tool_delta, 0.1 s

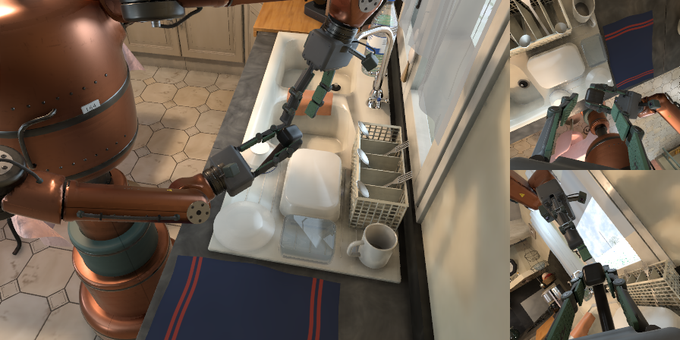R 72 602 671, 83 -18 52, 55 38 -75, 39. L 99 533 680, -31 94 -10, -69 -30 -66, 76. Camera 882, 0 73 69, 100 0 0

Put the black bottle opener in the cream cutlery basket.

R500499500500500500491 L500500500500500500500
